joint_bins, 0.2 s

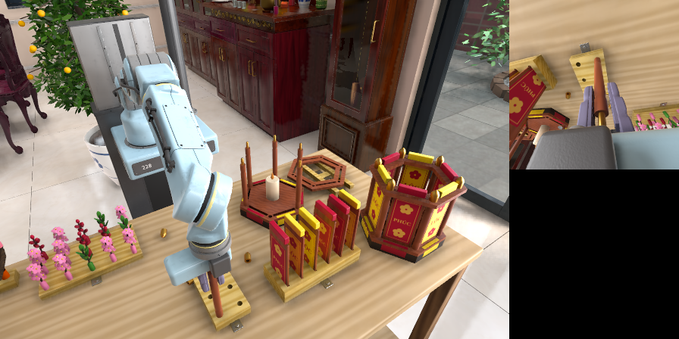R joints 2 64 -3 48 -19 79 -27, 756 -43 135, 0 0 -100, -1 -100 0, 18. Torso joints 524. Camera 1103 -141 615, -72 39 -57, 50 87 -4

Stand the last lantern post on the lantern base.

128 128 128 128 128 128 128 3 128
